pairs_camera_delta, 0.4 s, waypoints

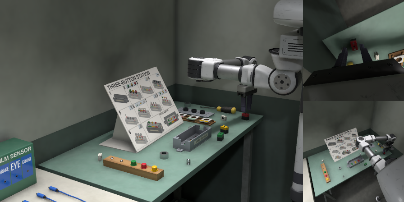R 463 36 2077, 1 96 27, -69 21 -69, 38. Camera 675, -1 -96 -28

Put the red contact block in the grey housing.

position x=-2 y=+30 z=+9
